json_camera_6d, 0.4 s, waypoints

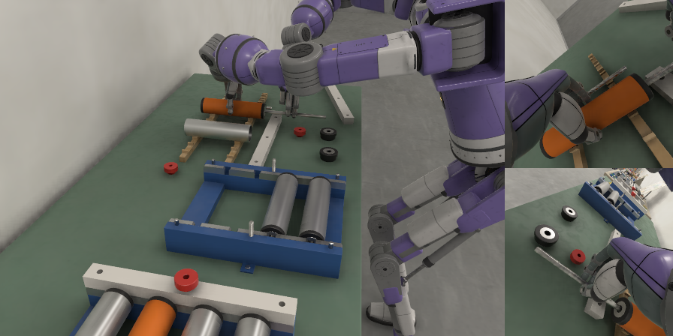R 117 -168 1264, -5 85 52, -16 51 -85, 5, tips 16 38 124, 24 59 125, 6 58 124, -10 43 55. L -58 -189 1297, -1 86 51, -24 50 -83, 42, tips 15 -18 125, 22 -74 125, 3 -74 125, -13 -74 121. Base. Camera 1345, 1 -86 -51
{"right": {"position": [0.117, -0.168, 1.264], "rotation": [0.985, 0.129, -0.113, -0.163, 0.505, -0.847], "gripper": 0.005, "thumb": [0.016, 0.038, 0.124], "index": [0.024, 0.059, 0.125], "middle": [0.006, 0.058, 0.124], "ring": [-0.010, 0.043, 0.055]}, "left": {"position": [-0.058, -0.189, 1.297], "rotation": [0.971, 0.135, -0.199, -0.240, 0.496, -0.835], "gripper": 0.042, "thumb": [0.015, -0.018, 0.125], "index": [0.022, -0.074, 0.125], "middle": [0.003, -0.074, 0.125], "ring": [-0.013, -0.074, 0.121]}, "base": [0.000, 0.000, 0.000]}

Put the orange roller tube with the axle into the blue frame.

{"right": {"position": [0.075, -0.174, 1.271], "rotation": [0.985, 0.131, -0.113, -0.165, 0.505, -0.847], "gripper": 0.000, "thumb": [0.017, 0.050, 0.120], "index": [0.023, 0.052, 0.122], "middle": [0.006, 0.051, 0.122], "ring": [-0.010, 0.043, 0.055]}, "left": {"position": [-0.058, -0.189, 1.298], "rotation": [0.971, 0.135, -0.199, -0.240, 0.496, -0.834], "gripper": 0.027, "thumb": [0.015, -0.042, 0.120], "index": [0.021, -0.062, 0.123], "middle": [0.004, -0.068, 0.123], "ring": [-0.012, -0.071, 0.120]}, "base": [0.000, 0.000, 0.000]}
